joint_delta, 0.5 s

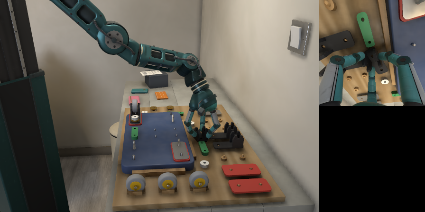R joints -50 36 38 -40 -57 -105, 452 355 851, 0 1 -100, -99 12 0, 38, tips 0 -28 152, 23 13 152, -24 14 152. Torso joints 808. Base. Camera 826 -433 1323, -53 75 -40, 82 57 -1

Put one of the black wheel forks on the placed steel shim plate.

R500491531509482483484t500510496i490494495m512492495 B500500500
